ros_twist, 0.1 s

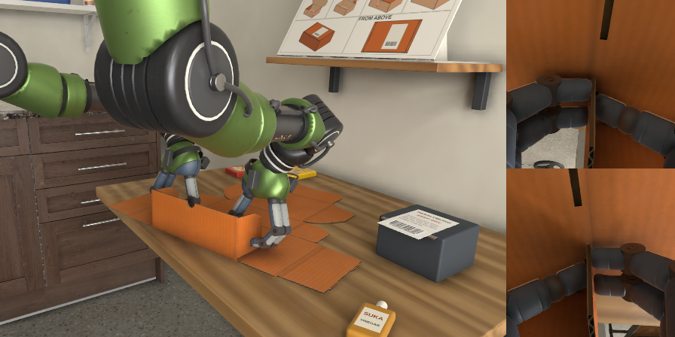R 439 -103 811, -25 -1 -97, 1 -100 1, 0, tips 0 -7 128, 12 7 131, -12 7 130. L 438 113 811, -25 1 -97, 1 -100 -1, 0, tips 0 8 128, 12 -7 130, -12 -7 129. Base. Camera -99 -521 1135, 76 60 -26, 63 -78 3

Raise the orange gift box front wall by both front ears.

right_twist: {linear: {x: -0.003, y: 0.004, z: -0.003}, angular: {x: 0.00, y: 0.00, z: 0.00}}
right_gripper: {position: 0.000}
right_thumb: {thumb_x: 0.000, thumb_y: -0.025, thumb_z: 0.017}
right_index: {index_x: 0.000, index_y: 0.020, index_z: 0.015}
right_middle: {middle_x: 0.000, middle_y: 0.024, middle_z: 0.015}
left_twist: {linear: {x: -0.002, y: 0.000, z: -0.004}, angular: {x: 0.00, y: 0.00, z: 0.00}}
left_gripper: {position: 0.000}
left_thumb: {thumb_x: 0.000, thumb_y: 0.024, thumb_z: 0.013}
left_index: {index_x: 0.000, index_y: -0.020, index_z: 0.014}
left_middle: {middle_x: 0.000, middle_y: -0.018, middle_z: 0.011}
cmd_vel: {linear: {x: 0.000, y: 0.000}, angular: {z: 0.00}}
